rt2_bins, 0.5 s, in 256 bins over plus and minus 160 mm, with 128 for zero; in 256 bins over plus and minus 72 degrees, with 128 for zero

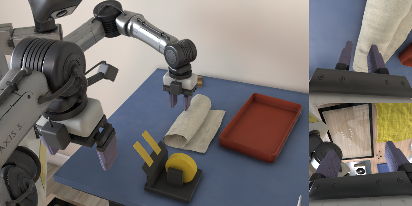R 203 -284 302, 12 17 -98, 80 -60 0, 94. L 510 152 79, 0 0 -100, 78 -62 1, 34. Base. Camera 226 -755 669, 18 83 -53, 97 -23 -3

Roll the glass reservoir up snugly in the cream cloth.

0 128 128 128 128 128 128 0 109 143 127 128 128 128 162 128 128 128
